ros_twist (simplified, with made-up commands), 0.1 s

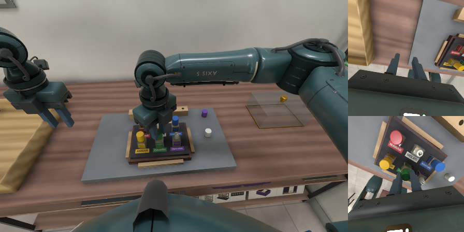R 401 8 115, 0 0 -100, 67 -74 0, 21. L 429 278 161, 1 0 -100, -6 -100 0, 34. Base. Camera 109 -8 479, 70 -7 -71, -10 -99 0

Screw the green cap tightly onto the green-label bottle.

right_twist: {linear: {x: 0.000, y: 0.000, z: 0.000}, angular: {x: 0.01, y: -0.02, z: -0.37}}
right_gripper: {position: 0.000}
left_twist: {linear: {x: 0.000, y: 0.000, z: 0.000}, angular: {x: 0.00, y: 0.00, z: 0.00}}
left_gripper: {position: 0.034}
cmd_vel: {linear: {x: 0.000, y: 0.000}, angular: {z: 0.00}}
